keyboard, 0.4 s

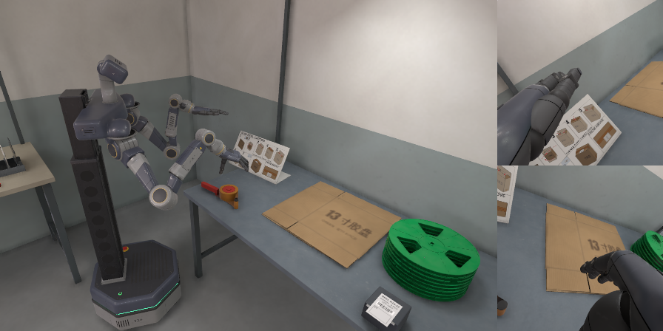R -56 692 1277, 4 99 15, 96 -8 27, 96, tips 15 -12 123, 21 106 124, 4 106 125, -13 107 122, -28 104 102. L -189 604 1626, 46 87 -14, -87 42 -25, 30, tips 56 -104 74, 27 -144 97, 4 -153 102, -18 -145 97, -40 -123 85. Base. Camera 996, 1 46 89, 100 -2 0

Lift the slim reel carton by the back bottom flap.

R> d1 f1 s2 L> d1 s2 B 22 -59 2.0
